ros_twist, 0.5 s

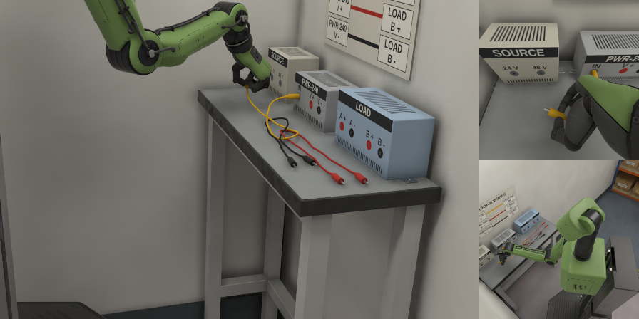R 600 -166 44, 16 49 -85, 59 -74 -32, 1, tips 17 34 106, 19 56 108, 7 44 63, -10 42 56. Base. Camera -629 -1200 460, 71 61 -36, 66 -75 4

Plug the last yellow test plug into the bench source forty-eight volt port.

twist: {linear: {x: 0.030, y: 0.034, z: 0.009}, angular: {x: 0.44, y: 0.22, z: -0.79}}
gripper: {position: 0.000}
thumb: {thumb_x: 0.000, thumb_y: 0.000, thumb_z: 0.000}
index: {index_x: 0.000, index_y: 0.000, index_z: 0.000}
middle: {middle_x: 0.000, middle_y: 0.000, middle_z: 0.000}
ring: {ring_x: 0.000, ring_y: 0.000, ring_z: 0.000}
cmd_vel: {linear: {x: 0.000, y: 0.000}, angular: {z: 0.000}}
